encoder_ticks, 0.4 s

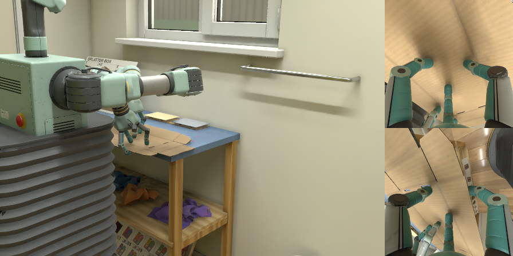R joints 91 13 -103 133 -155 113 135, 381 -23 17, 39 0 -92, -59 77 -26, 75, tips 0 -45 147, 40 23 147, -39 23 146. L joints 82 29 -85 101 -133 112 35, 487 113 16, 1 0 -100, 100 0 1, 67, tips 0 40 146, 37 -21 145, -35 -22 145. Torso joints 262. Base. Camera -593 -1152 483, 73 63 -26, 66 -75 2
3083,2198,876,3564,286,3332,3585,75,0,-45,147,40,23,147,-39,23,146,2985,2380,1078,3203,531,3327,2450,67,0,40,146,37,-21,145,-35,-22,145,262,0,0,2048

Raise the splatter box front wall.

3137,2228,945,3520,383,3319,3501,66,0,-45,147,37,21,146,-39,23,146,2961,2378,1070,3191,520,3307,2452,48,0,32,145,26,-15,144,-25,-15,144,261,0,0,2048
